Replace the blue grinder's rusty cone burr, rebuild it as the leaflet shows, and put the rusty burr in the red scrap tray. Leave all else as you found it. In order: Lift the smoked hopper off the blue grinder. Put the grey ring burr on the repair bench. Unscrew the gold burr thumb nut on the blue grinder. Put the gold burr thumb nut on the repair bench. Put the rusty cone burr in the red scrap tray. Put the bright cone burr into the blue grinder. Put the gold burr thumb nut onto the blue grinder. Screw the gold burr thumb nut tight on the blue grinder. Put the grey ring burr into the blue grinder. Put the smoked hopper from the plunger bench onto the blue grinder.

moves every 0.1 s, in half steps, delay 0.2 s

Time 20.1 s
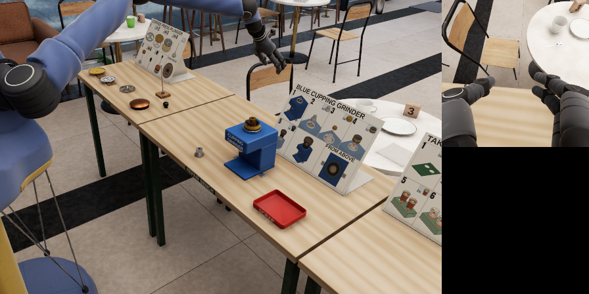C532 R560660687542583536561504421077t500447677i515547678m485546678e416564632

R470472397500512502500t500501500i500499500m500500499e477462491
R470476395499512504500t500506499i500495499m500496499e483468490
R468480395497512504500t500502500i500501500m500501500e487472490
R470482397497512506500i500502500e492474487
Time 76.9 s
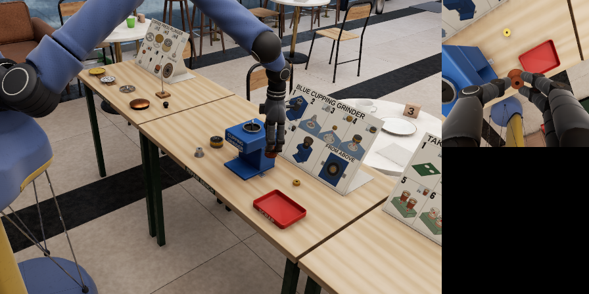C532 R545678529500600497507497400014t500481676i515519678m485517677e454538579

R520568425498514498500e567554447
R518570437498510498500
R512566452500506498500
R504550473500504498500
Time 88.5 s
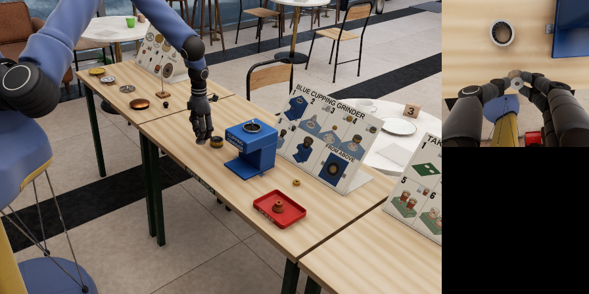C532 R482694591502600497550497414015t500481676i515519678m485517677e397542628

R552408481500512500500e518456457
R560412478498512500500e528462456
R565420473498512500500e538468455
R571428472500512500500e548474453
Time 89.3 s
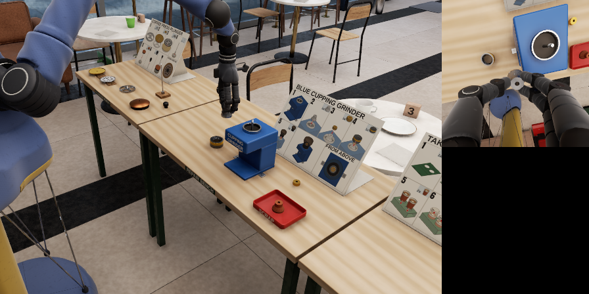C532 R511661582501600497535497406015t500481676i515519678m485517678e409526608

R582484467
R565502475500502498500
R534514485e546518484
R509514495e525512493
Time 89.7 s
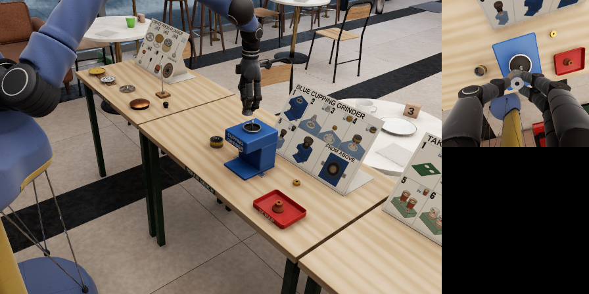C532 R528658575500600496531496405015t500481676i515519678m485517678e423527600

Re516510498
hold
hold
hold
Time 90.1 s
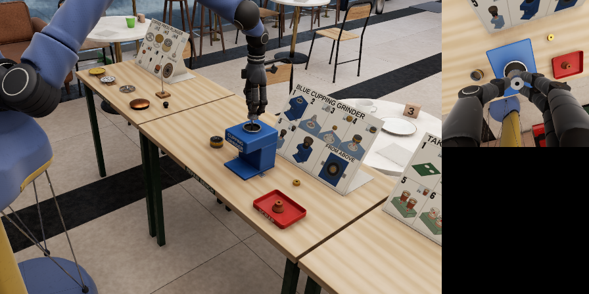C532 R530660575501600496531496405015t500481676i515519678m485517678e425528600

R498498498
R498502498
R496506501
R496506501
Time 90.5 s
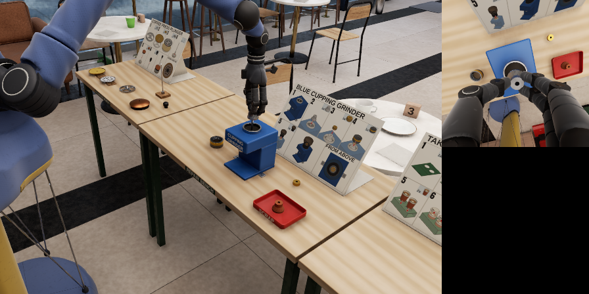C532 R530661575501600496531496405015t500481676i515519678m485517678e425529600

R498506498
R498506498
R498508498
R498506498
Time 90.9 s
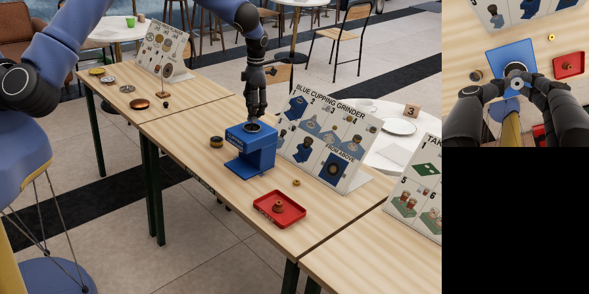C532 R530664575501600496531496405015t500481676i515519678m485517678e426530601

R496506499
R496506499
R498506498
R498506498
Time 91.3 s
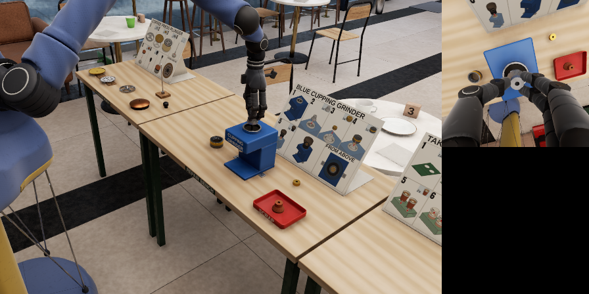C532 R530666575501600496531496405015t500481676i515519678m485517678e427531602

R498506500
R496506501
R496506499
R498508498
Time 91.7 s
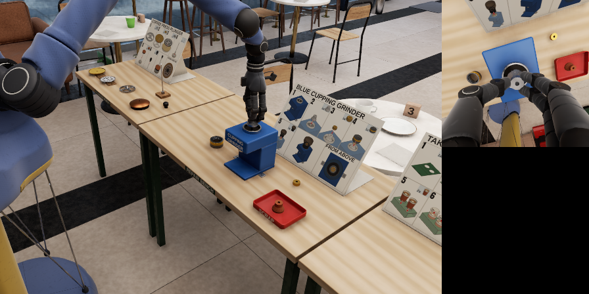C532 R530668575501600496531496405015t500481676i515519678m485517678e428533602

R498508498
R498506498
R498506498
R498508498
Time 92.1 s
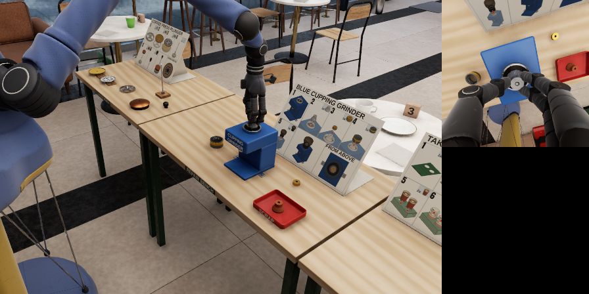C532 R530671575501600496531496405015t500481676i515518678m485517678e429534603

R498508498
R498506498
R498504498
hold
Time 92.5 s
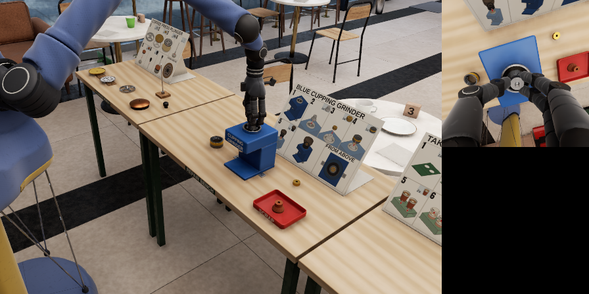C532 R530673575501600496531496405015t500481676i515518678m485517678e430535604

hold
Rt500511496i500490497m500492497
Rt500504499i500497499m500497499
Rt500499500i500501500m500501500
Rt500498500i500502500m500502500
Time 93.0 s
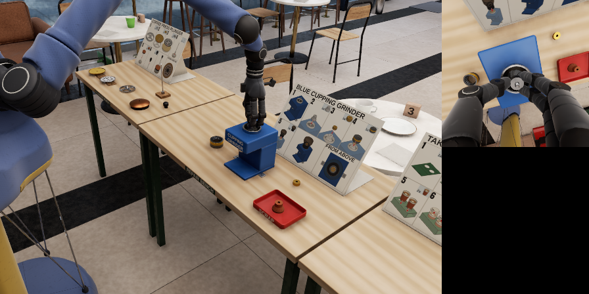C532 R530673575501600496531496405015t500480677i515518678m485517678e430536604

Rt500497500i500503500m500504500
Rt500496500i500504500m500505500
R496498501t500493499i500507499m500508500
Rt500495499m500505500
Rt500496500i500503500
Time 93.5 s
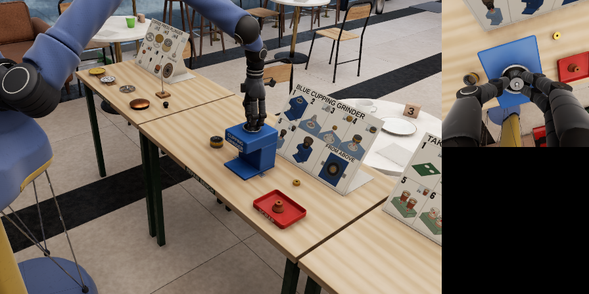C532 R530674575501600496531496405024t500476677i515522679m485522678e430536604

Rt500496501
hold
Rt500497501
Rt500497501
hold
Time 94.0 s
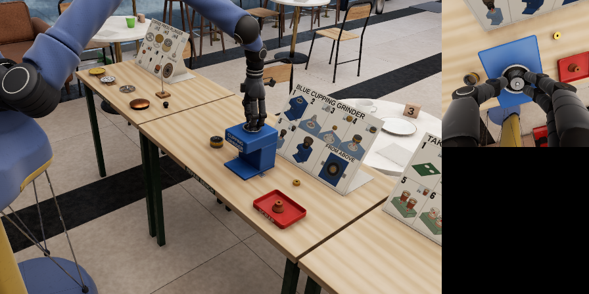C532 R530674575501600496531496405031t500472676i515527678m485526678e430536604

R498498498
R498496498t500497502
R498484498
R498468498t500495501i500502499m500503500e502488486
R503446496502500498500t500499500i500502500
R511434488503502492500t500500499
R532450471508502481500t500502499
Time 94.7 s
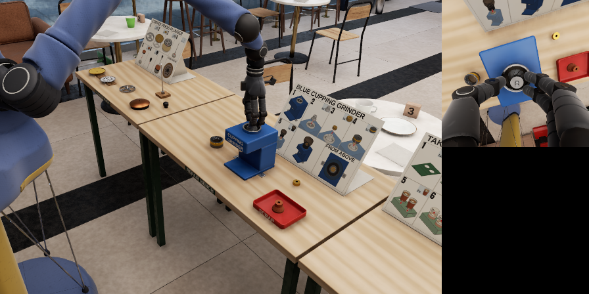C532 R530670575501600497531496405036t500468678i515527678m485527678e428532601

R553478459510502472500
R556506454512504466500e521508491
R553518459511504464500e520512497
R545526462511506462500e523522503
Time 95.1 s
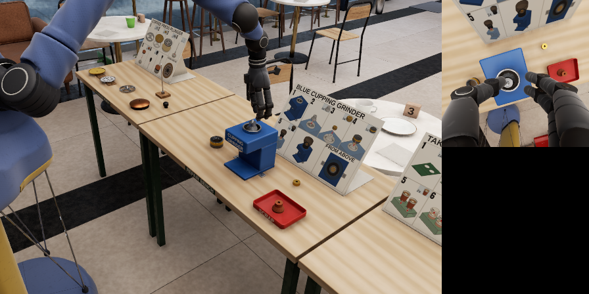C532 R539662569516599502529498404036t500470677i515528678m485529678e428530599

R545534462509506462500e533532504
R553546457508508469500
R562556453507510477500
R564566453502510498500
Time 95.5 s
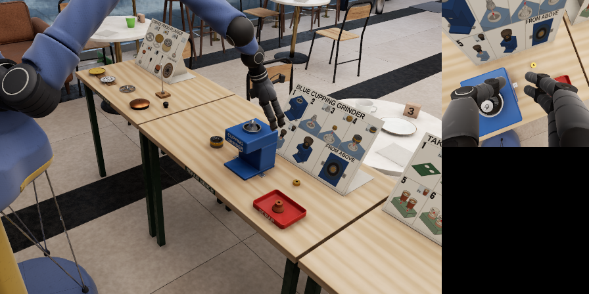C532 R551669561540591509525499403036t500470677i515528678m485529678e434534599

R559566460498510518500e593560457
R550560467496508529500e594556445
R539552475494506533500e589554440
R532550480495506535500
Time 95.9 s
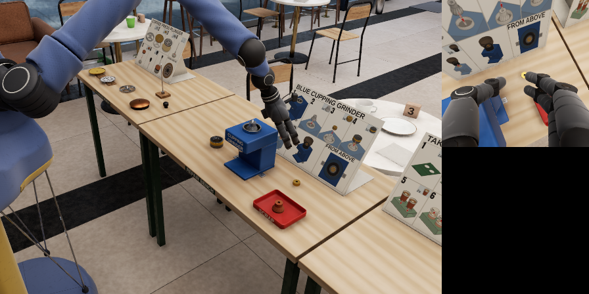C532 R564683552537593506517500402036t500470677i515528678m485529678e451545591

R530554480495506537500
R526562482496504533500
R522566485498502529500
R511554490500502518500
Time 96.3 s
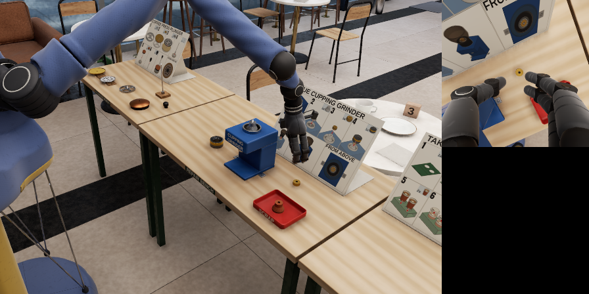C532 R571695548511599501513499401036t500470677i515528678m485529678e468557578

R501534494
R496512499500500500500
hold
hold
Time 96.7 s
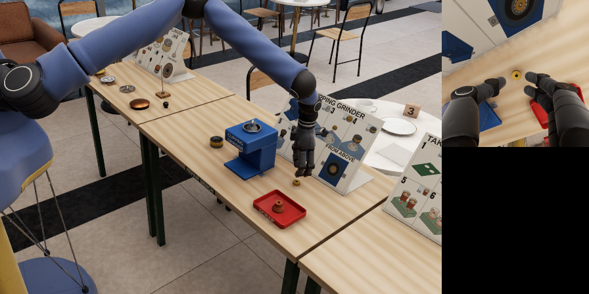C532 R573707546500600500512500401036t500470677i515528678m485529678e475565573

hold
hold
hold
R494508499e513516488
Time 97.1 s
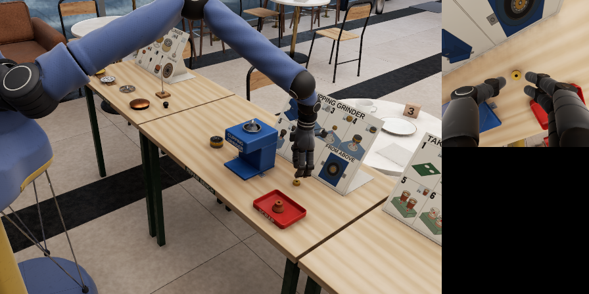C532 R573707546500600500512500401036t500470677i515528678m485529678e475565572

R492524499e517524490
R494542499
R498550498
R498544498
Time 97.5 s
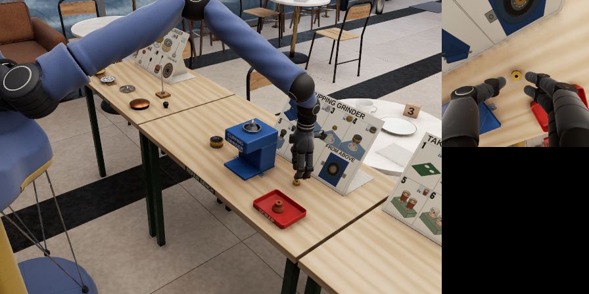C532 R573710546500600500512500401036t500470677i515528678m485529678e477568572

R498528498
R496510499
hold
hold
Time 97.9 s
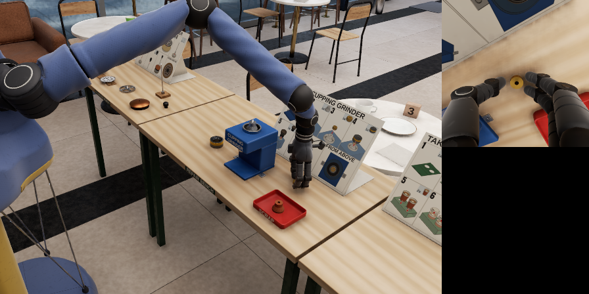C532 R573719546500600500512500401036t500470677i515528678m485529678e479572573

Rt500504500i500495500m500497500
Rt500512500i500488500m500489500
Rt500512500i500488500m500489500
Rt500510500i500494500m500489500
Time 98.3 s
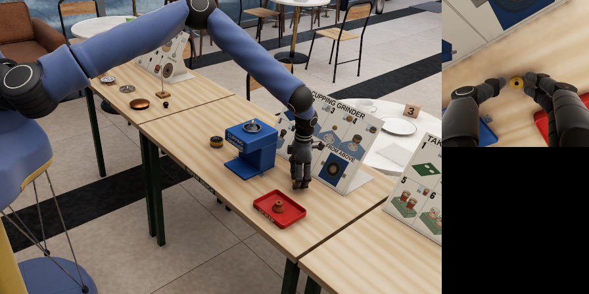C532 R573719546500600500512500401029t500474677i515525678m485526678e479573573

Rt500500499m500495500
Rt500504498i500496498m500499499
Rt500510496i500491497m500495497
Rt500515495i500489496m500492497
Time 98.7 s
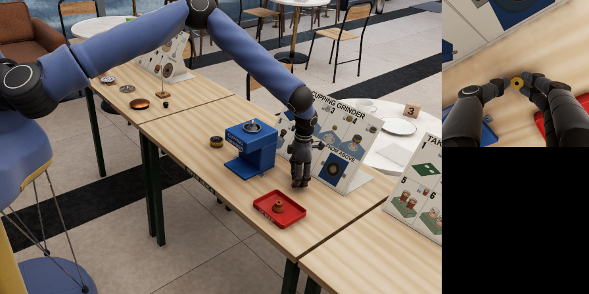C532 R573719546500600500512500401018t500479677i515519678m485519678e479573573

Rt500514495m500491497
hold
Ri500489496m500490496
hold
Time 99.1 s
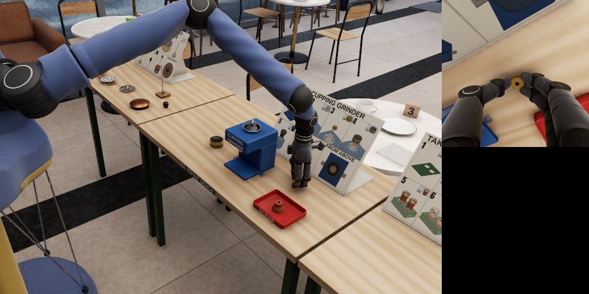C532 R573719546500600500512500401015t500481676i515518678m485519678e479573573

hold
R498488500
R498476500500496500500
R496456501500484500500
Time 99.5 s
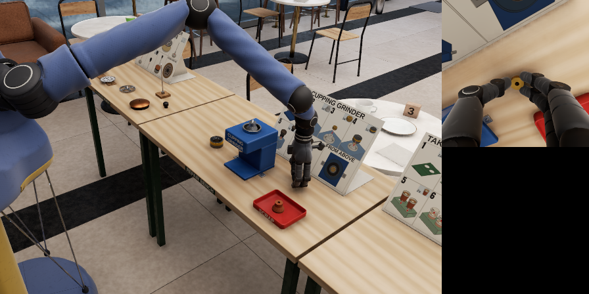C532 R573719546500600500512500401015t500481676i515518678m485519677e478572573

R494436501500472500500t500514494
R491416505500456500500e485476508
R485402506500444500500e480472513
R477398511500436500500t500513495m500489497e475474524
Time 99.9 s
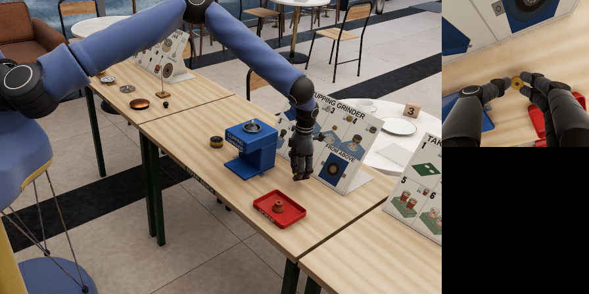C532 R572707546500600500532500405015t500481676i515518678m485519677e475567576

R472400516498432502500e472478530
R462404521498430502500e469478537
R455410526498428502500e465480541
R446416533500428502500
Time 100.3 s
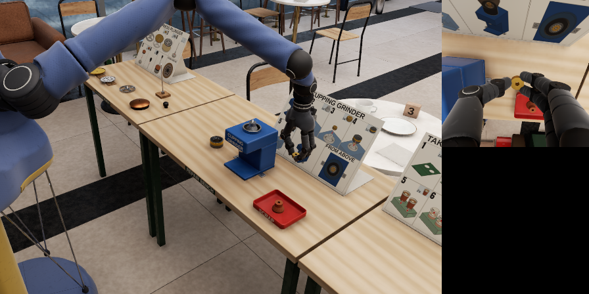C532 R567686550500600500573500432015t500481676i515518678m485519678e465559585

R439426539500428502500
R431436542500428502500
R424446547498428502500e445490558
R418456549498430502500e437470545
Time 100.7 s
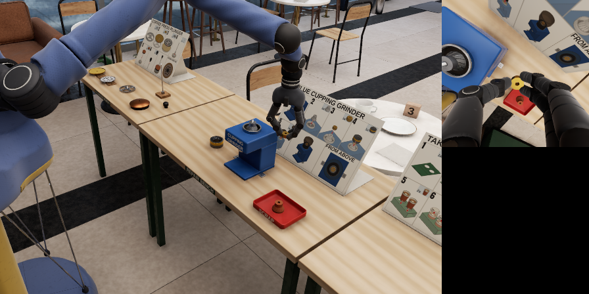C532 R554670558501600500598499479015t500481676i515518678m485519678e453554598

R418466551500436502500e437474543
R420480549500442502500e442496550
R427494544498452502500e450512551
R448504531498468502500
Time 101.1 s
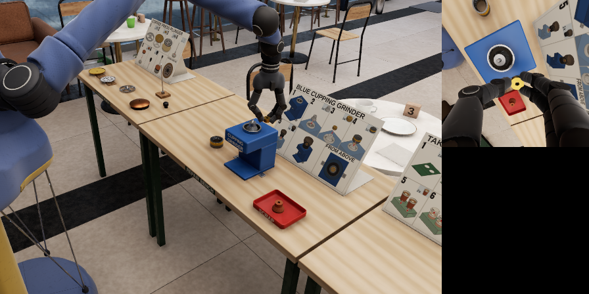C532 R537663568501600500596499527015t500481676i515518678m485519678e436549610

R468506516500480502500
R486504504
R496498499
hold
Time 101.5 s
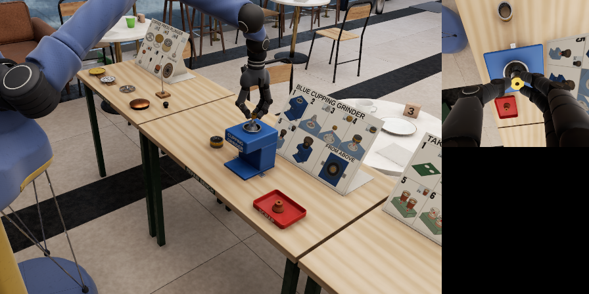C532 R530664573500600500590500543015t500481676i515518678m485519678e430551616

hold
hold
hold
R496498501
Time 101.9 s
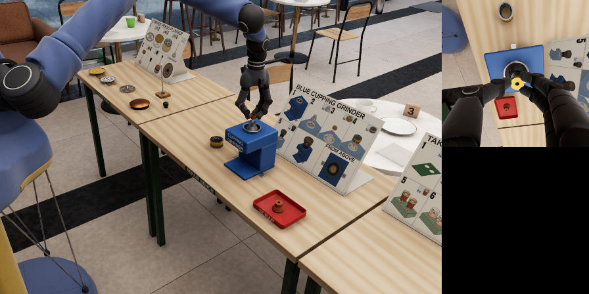C532 R530664573500600500590500543015t500481676i515518678m485519678e430551616

Rm500488495
R496500501
R496502501
R496504501
R496506499
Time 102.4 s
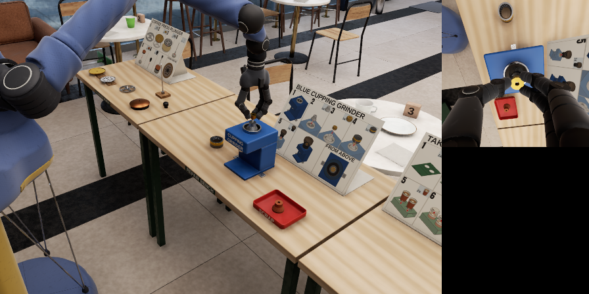C532 R530665574500600500590500543015t500481676i515518678m485519678e430551617

R498506498
R498506498
R496506499
R496506499
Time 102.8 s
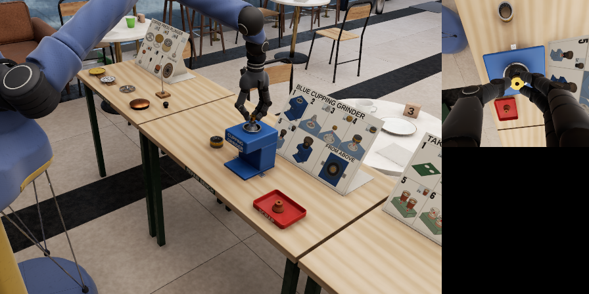C532 R530667574500600500590500543015t500481676i515518678m485519678e431552617

hold
hold
R498502500500542500500t500516494i500488496m500487496
R498504500500584500500t500518492i500487495m500486494e507478479
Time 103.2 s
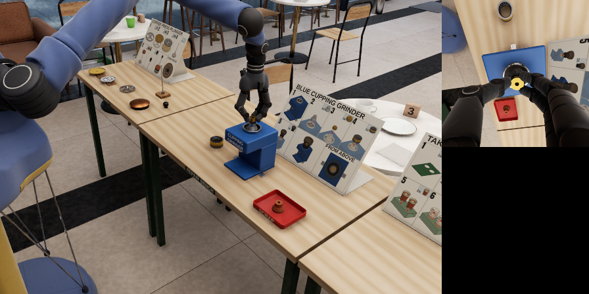C532 R529668574500600500590500543014t500481676i515517678m485519677e431553617

R496504501500600500500
R498502500502604500500m500486495e506468471
R498502500500604500500
R498502500500604500500e508470469
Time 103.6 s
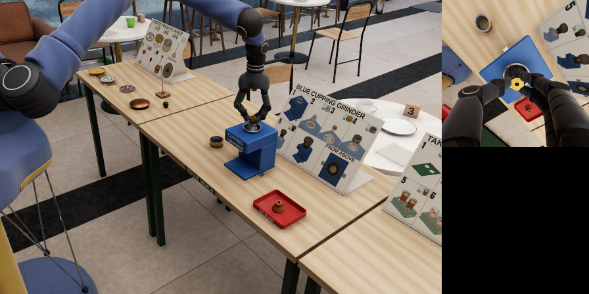C532 R529668574500600500597500478014t500481676i515517677m485518677e430546613

R498502500500604500500
R498502500502604500500e509468462
R500502500500604500500
R500502498500604500500e511470460
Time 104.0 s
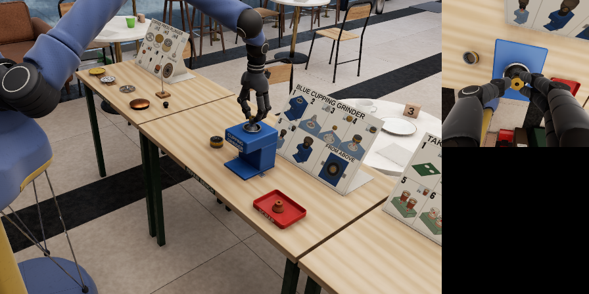C532 R530668575500600500556500417014t500481676i515517677m485519677e430538606

R500502498500602498500
R500502498502604498500e512468456
R500502498500606500500
R500502498500610500500e517470447
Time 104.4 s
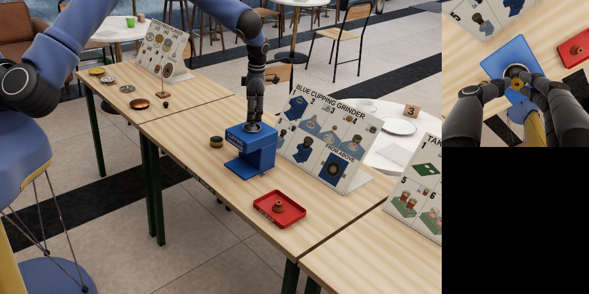C532 R530668575500600500484500401014t500481676i515517677m485519677e430530598

R500502498500608500500
R497500496502608498500
R497500496502608498500e515476448
R497502496500608500500
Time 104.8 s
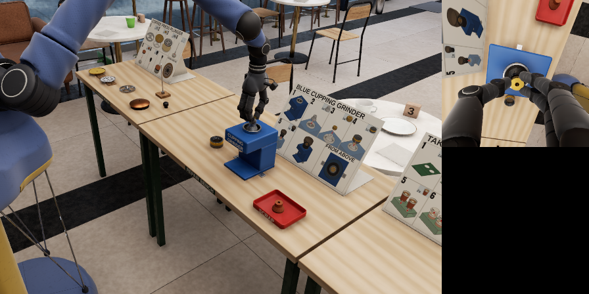C532 R531668574500600500418500442014t500482676i515517677m485519677e432523587

R497502496500608500500e521480443
R497500496500610498500
R497500496500610498500
R497502496500612498500e522486437
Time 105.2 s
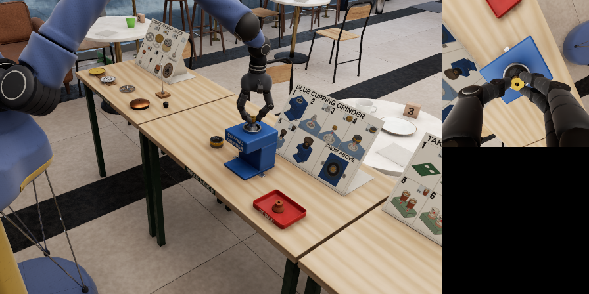C532 R531668574500600500402500518014t500482676i515517677m485519677e433517575

R497500496502614498500
R497500496502614498500
R497500496500614500500
R496500499500612500500
